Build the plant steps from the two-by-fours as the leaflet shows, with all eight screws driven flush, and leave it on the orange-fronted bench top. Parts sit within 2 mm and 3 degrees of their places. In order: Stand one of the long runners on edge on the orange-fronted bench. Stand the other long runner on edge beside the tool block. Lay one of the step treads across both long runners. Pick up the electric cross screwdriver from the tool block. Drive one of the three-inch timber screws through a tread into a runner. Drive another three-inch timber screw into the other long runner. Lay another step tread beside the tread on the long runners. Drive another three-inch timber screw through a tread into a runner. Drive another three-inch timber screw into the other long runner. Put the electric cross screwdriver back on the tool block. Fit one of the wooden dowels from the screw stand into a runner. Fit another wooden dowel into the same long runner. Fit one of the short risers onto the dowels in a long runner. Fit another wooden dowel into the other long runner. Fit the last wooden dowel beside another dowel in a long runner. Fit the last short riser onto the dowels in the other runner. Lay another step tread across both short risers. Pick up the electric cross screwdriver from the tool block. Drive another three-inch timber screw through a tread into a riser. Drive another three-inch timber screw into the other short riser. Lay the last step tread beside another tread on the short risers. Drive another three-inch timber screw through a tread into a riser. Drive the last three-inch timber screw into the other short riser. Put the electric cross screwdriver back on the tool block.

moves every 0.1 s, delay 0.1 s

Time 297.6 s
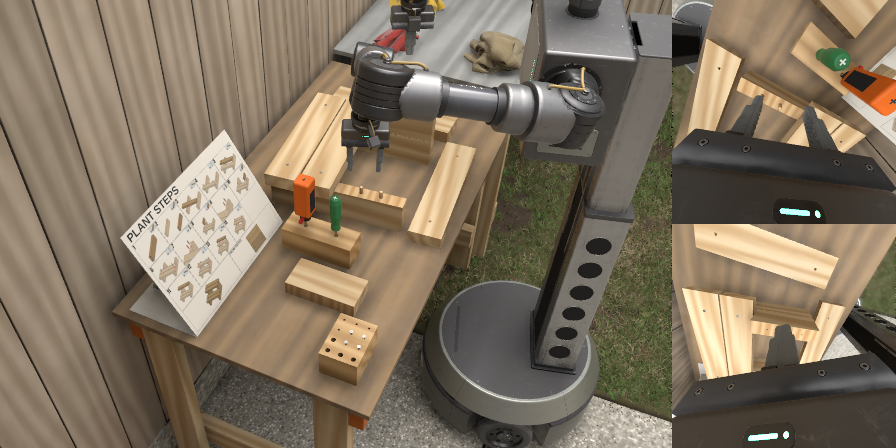C544 R556756682500600500600500505000e589667730 L521774578500600500400500500064e526680522

L467496463500466501528
L467496463499467500500e506495476
L467497463499467500500e507489481
L466497462500467500500e506493483
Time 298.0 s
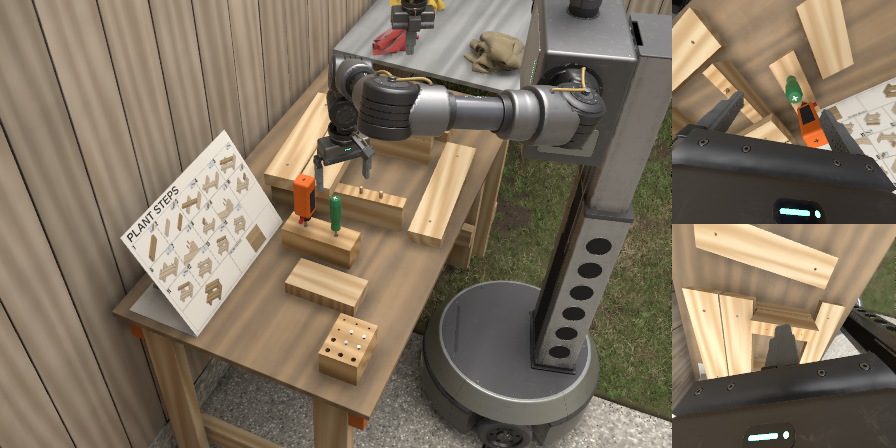C544 R557756682499600500600501505000e589667730 L508772563500600500410500456106e528681510

L466499461500468501500
L467507460500469501500
L467519461500472500500
L472537468500477500500
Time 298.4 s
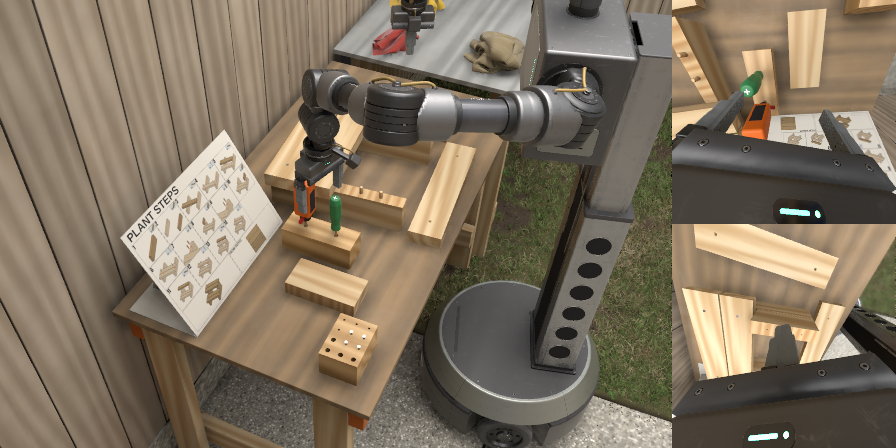C544 R557756682499600500600501505000e589667730 L495772548500600500437500422106e530681503

L479553477500484500500
L489566488499491501500
L496569496
L500564501
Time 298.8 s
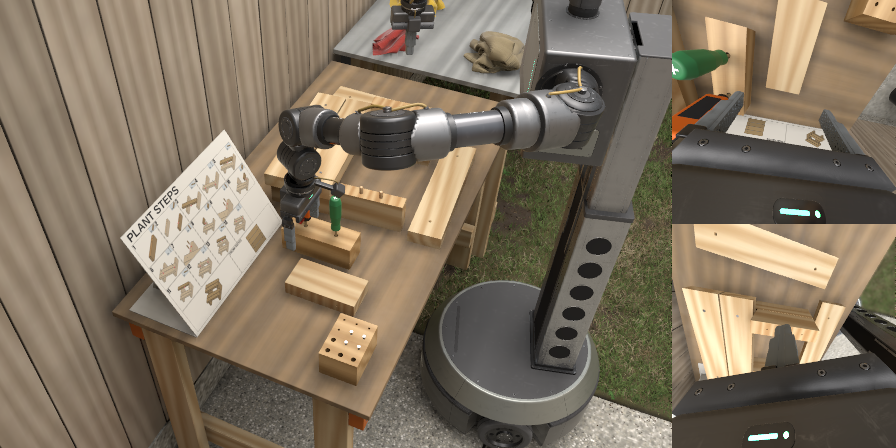C544 R556756682499600500600500505000e589667730 L486790538501600500458500409106e528694503

L501555501
L501544501
L501534501
L500520501
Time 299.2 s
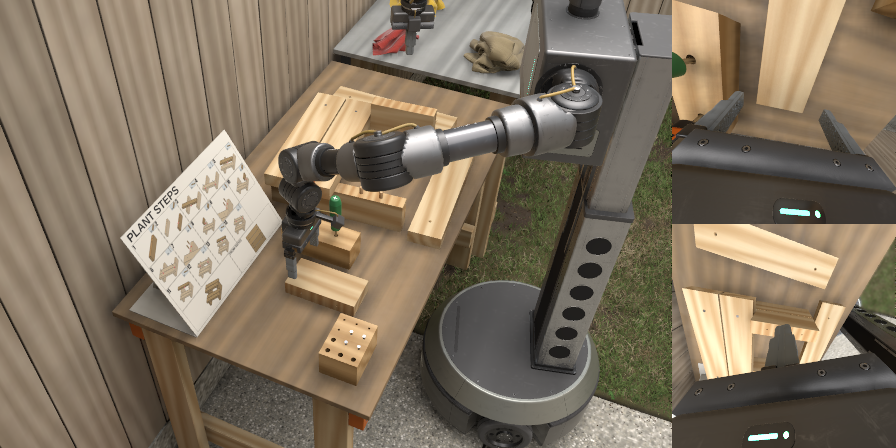C544 R556756682499600500600500505000e589667730 L486812538500600500458500409106e527710507

hold
hold
hold
hold
